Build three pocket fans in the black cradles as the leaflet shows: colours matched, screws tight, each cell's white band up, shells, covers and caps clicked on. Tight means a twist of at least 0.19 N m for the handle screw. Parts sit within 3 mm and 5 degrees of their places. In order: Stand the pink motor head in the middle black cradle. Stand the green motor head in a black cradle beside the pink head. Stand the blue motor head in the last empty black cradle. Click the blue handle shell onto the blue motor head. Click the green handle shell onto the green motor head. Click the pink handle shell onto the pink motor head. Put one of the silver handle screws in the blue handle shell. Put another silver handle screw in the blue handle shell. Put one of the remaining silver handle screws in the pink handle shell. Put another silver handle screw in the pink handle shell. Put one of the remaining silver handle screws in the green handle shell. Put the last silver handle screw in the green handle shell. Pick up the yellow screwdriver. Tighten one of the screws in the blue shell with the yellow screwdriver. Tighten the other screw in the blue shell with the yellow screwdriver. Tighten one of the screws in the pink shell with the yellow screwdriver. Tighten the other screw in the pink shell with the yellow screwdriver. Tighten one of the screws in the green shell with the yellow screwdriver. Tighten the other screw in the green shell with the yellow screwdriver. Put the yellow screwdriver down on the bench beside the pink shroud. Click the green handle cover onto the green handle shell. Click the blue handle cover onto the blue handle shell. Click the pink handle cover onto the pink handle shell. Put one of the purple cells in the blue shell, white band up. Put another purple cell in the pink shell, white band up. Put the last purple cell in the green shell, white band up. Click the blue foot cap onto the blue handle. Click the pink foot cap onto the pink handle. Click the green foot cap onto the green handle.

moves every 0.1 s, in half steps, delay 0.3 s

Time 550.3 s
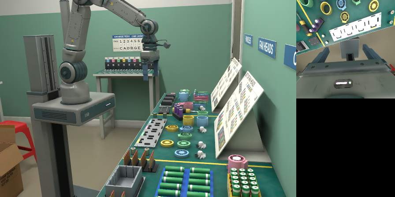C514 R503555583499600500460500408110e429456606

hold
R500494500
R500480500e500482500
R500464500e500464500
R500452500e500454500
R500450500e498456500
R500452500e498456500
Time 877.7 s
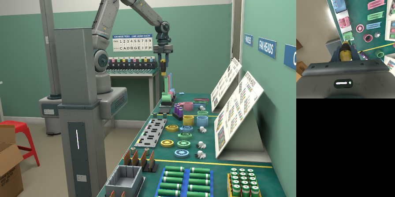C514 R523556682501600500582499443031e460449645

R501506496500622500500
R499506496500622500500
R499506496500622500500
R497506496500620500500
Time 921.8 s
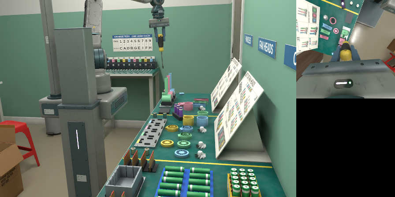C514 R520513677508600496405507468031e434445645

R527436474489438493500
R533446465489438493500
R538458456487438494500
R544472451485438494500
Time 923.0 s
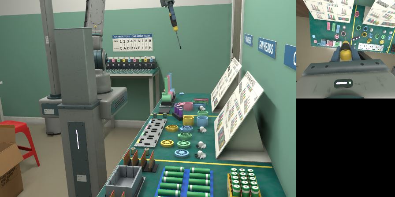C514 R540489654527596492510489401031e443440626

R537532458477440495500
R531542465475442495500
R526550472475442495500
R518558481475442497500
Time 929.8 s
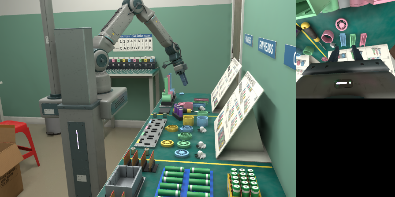C514 R558590683532594490526502596042e486472659

R514558510
R508532503
R504512499
hold
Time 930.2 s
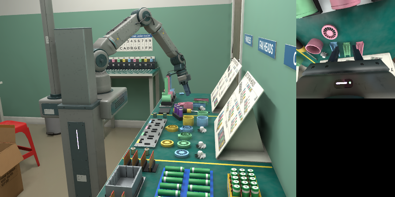C514 R563605689529595490527502596042e494485664

hold
R506522497
R512542496
R514548496
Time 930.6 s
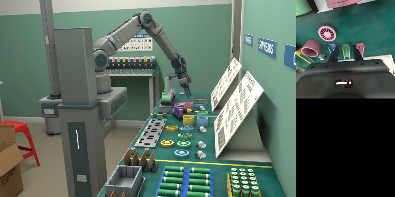C514 R563607688530595491527501596042e494486664

R512536496
R506520497
R502508498
hold
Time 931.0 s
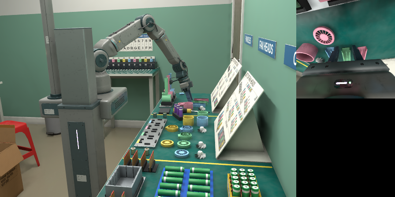C514 R566615688530595490527501596042e498492665

hold
R500500500500500500460
R500500500500500502460
R500500500500500502460
R500500500500500500500
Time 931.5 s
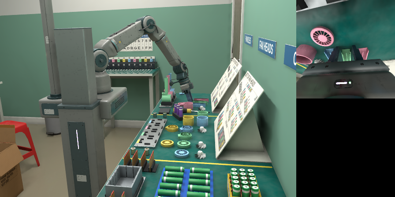C514 R566616688530595491527501596040e498493665

R498488500
R498466500
R496440499501500506500e493458477
R488422498505500518500e501448453
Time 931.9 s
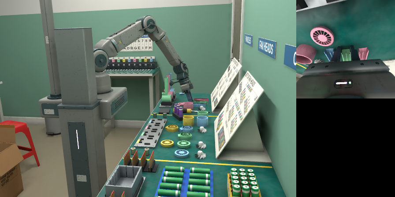C514 R566615688529595491527501596030e498493665

R480406499506500529500
R475398497507498537500
R471394498508498545500
R471396498511498549500
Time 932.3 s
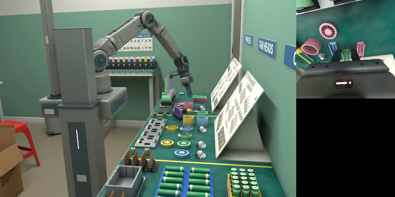C514 R563600687519598493527502596030e498483657

R472398500512498553500
R470398500514498555500
R469398498514498555500
R469398498514498555500
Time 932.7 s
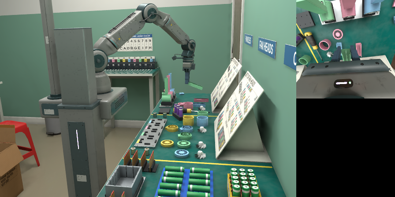C514 R558579687486599500525504597030e503478643

R467400499512498555500
R465398497512498557500
R457400494514498557500
R446406491514498555500
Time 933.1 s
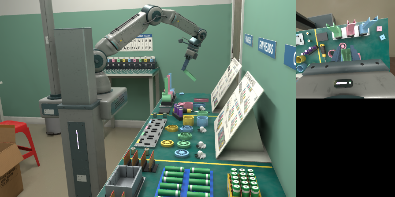C514 R551557687451587508522504597030e509482637

R427428486514498553500
R406462481513500551500
R398498478513500547500
R402528479510500541500
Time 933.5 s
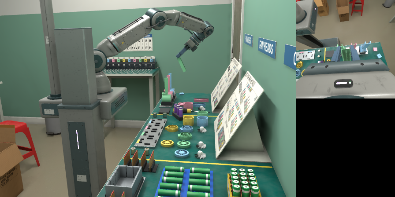C514 R540539686422561514520503598030e512485632

R423552485509500533500
R452570489505500522500
R477574491501500510500e519532505
R493566497501500504500
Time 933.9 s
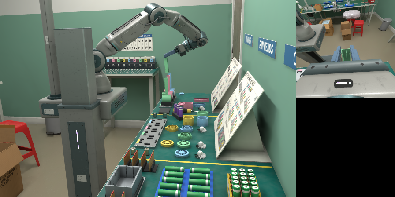C514 R521542681408535518520501598030e512481625

R500546500
R500522500
R500506500500500498500
hold
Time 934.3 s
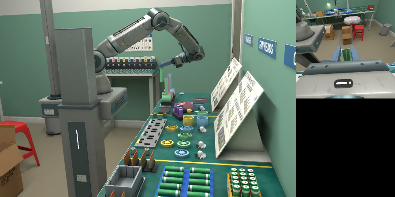C514 R518556680406530518519500598030e515488626

hold
R508514499
R516530498
R516542498500500498500
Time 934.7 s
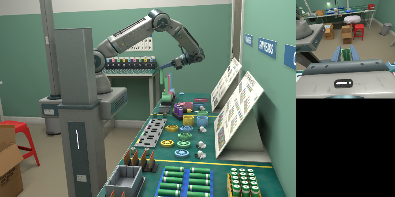C514 R518556680407531518519500598030e515488626

R512542498
R506540499
R502536500
R500532500
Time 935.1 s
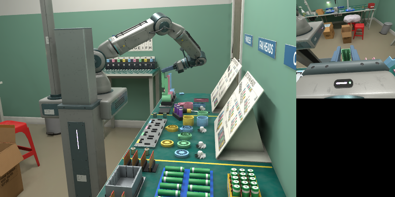C514 R521564680407531518519500598030e518494627

R500526500
R500522500
R502516500500502498500
hold
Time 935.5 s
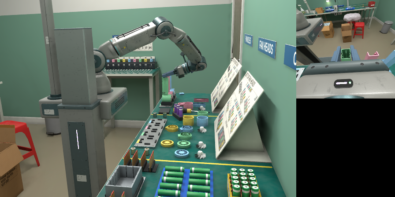C514 R521571680407531518519500598030e520498627

hold
R502508500
R502502500
R502498500
R502494500
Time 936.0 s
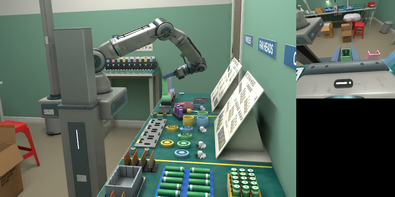C514 R521571680407531519520500598030e520499627

hold
R502494500
hold
hold
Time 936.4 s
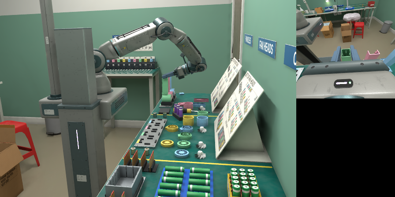C514 R521570680407532519520500598030e520498627

hold
R500504500
R500506500
R500506500
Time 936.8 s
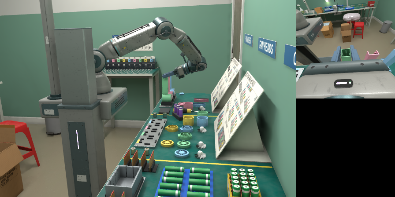C514 R522570680407532519520500598030e520498627

hold
hold
R502502500500500500510
R502502500500500500507
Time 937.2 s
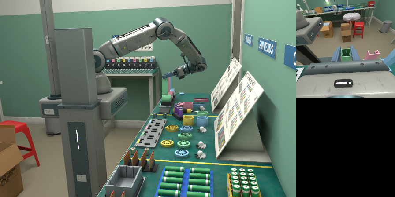C514 R521571680407532519520500598030e520498627

hold
R500500500500500498500
R496500501499500490500
R490502501495500482500
R490502501495500480500
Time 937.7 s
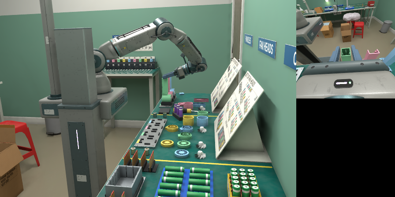C514 R522571680407532519520500598037e520498627

R492502501496500484500
hold
hold
hold
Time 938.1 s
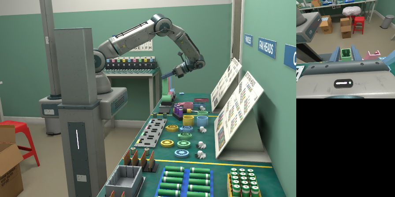C514 R520571680411542518520500598037e517492627

R500500500500498500463
hold
hold
hold
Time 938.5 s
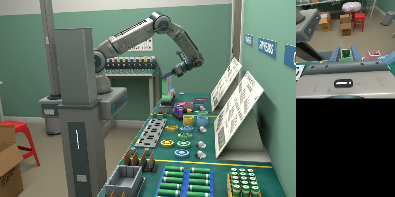C514 R520572680412544518520501598036e517491628

R500502500
R500506500
R498510500
R498514500
R500516502
R500516502500500498500
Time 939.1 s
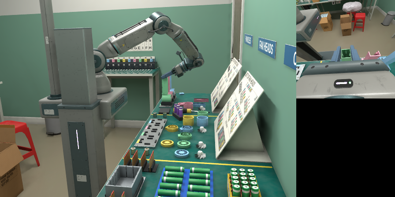C514 R520572680412544517519501598030e517491628

hold
R500510500
R500504500
R500498500
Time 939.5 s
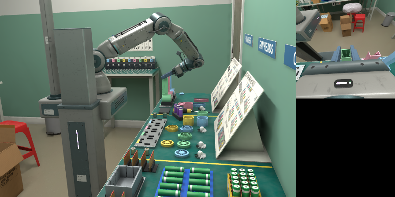C514 R520572680411543517519501598030e517492628

R500494500
hold
hold
hold
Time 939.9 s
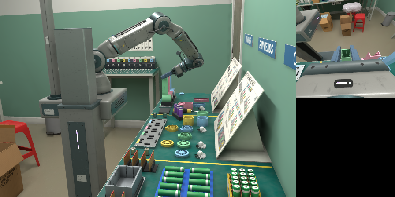C514 R520571680412544517519501598030e517491628

R502502500
R502504500
R502506500
hold
R500502500
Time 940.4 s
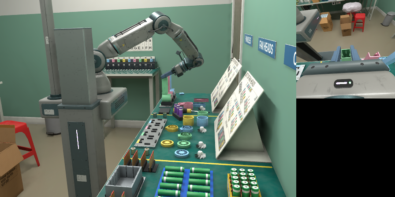C514 R520571680412544517519501598030e517491628

hold
hold
R500502500500500498510
R500502500500500498508
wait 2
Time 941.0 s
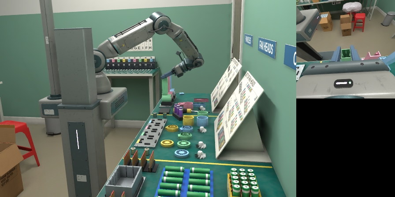C514 R520572680412544517519501598030e517491628

hold
hold
R506480499
R510462499
R510450499
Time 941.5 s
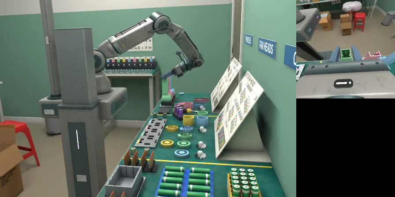C514 R520572680412545517519501598038e517491628

R506450499
R502456500
R500464500
R500478500
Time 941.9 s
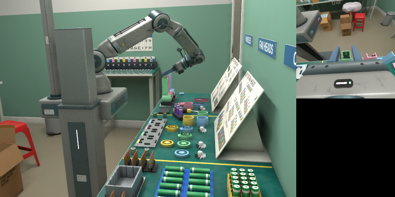C514 R521564680412545517520501598038e515487627

R500492500
hold
hold
B501500500
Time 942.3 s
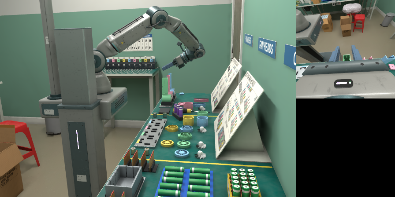C514 R522558680412545517519501598038e513484626

B509500500
B523500500
B539500502
B550500506
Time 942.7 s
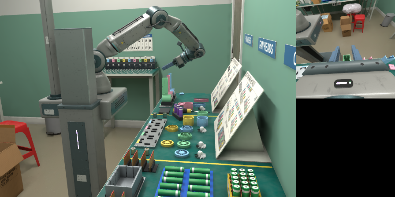C514 R522558680412545518520500598038e514484627

B557501506
B557501505
B551501504
B539501503
